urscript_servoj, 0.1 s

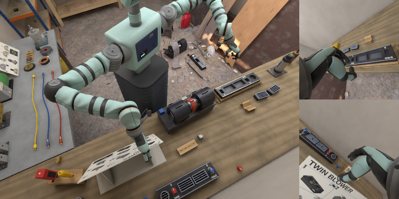R joints 76 104 -76 117 87 -74 90, 447 -448 328, 0 -2 -100, 88 -48 1, 60, tips 13 3 105, 17 76 105, 4 76 105. L joints 68 93 -79 116 72 -57 82, 468 381 240, 0 0 -100, -99 -17 0, 9, tips 14 -24 91, 15 -55 91, 5 -37 62. Torso joints 335. Base. Camera 611 -530 992, -40 37 -84, 76 65 -8
servoj([1.3268, 1.8098, -1.3274, 2.0393, 1.5269, -1.2999, 1.5769]) # right
rq_move(64) # right
set_thumb([0.013, 0.003, 0.105]) # right
set_index([0.017, 0.076, 0.105]) # right
set_middle([0.004, 0.076, 0.105]) # right
servoj([1.1822, 1.6280, -1.3776, 2.0294, 1.2625, -1.0032, 1.4272]) # left
rq_move(227) # left
set_thumb([0.014, -0.024, 0.091]) # left
set_index([0.015, -0.055, 0.091]) # left
set_middle([0.005, -0.037, 0.062]) # left
set_torso([0.335])
set_base([0.000, 0.000, 0.0000])

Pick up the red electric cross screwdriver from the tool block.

servoj([1.3004, 1.8670, -1.3351, 2.0064, 1.5310, -1.3446, 1.6597]) # right
rq_move(65) # right
set_thumb([0.012, 0.003, 0.104]) # right
servoj([1.1819, 1.6281, -1.3775, 2.0299, 1.2609, -1.0030, 1.4284]) # left
rq_move(226) # left
set_index([0.014, -0.054, 0.091]) # left
set_base([0.000, 0.000, 0.0005])
